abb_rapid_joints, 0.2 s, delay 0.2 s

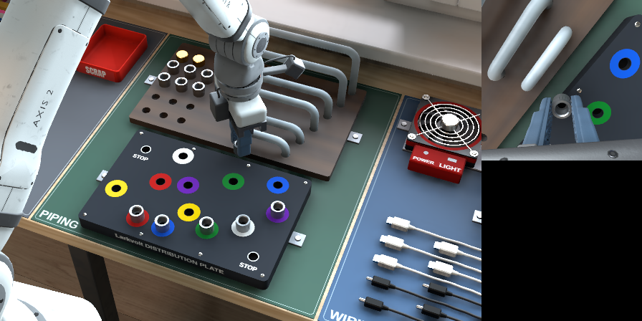R joints 19 43 106 0 31 35, 558 -170 47, 1 0 -100, -81 -59 -1, 21. Torso joints 495. Camera -251 -409 939, 64 19 -74, 27 -96 -1
MoveAbsJ [18.9,43.3,105.7,0.4,30.5,34.6], vmax, fine, tool0;
g_MoveTo 20.6;
Set_torso [495.4];

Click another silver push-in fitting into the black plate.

MoveAbsJ [27.3,42.6,107.4,-0.1,29.7,26.6], vmax, fine, tool0;
g_MoveTo 0.0;
